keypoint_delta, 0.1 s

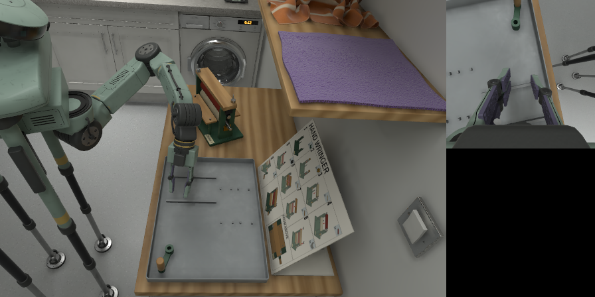R -87 780 584, -8 91 -39, -98 -1 19, 37. Base. Camera 890, 5 71 70, 100 -7 0

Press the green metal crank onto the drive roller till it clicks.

R498521443497494486498494489 B500500500
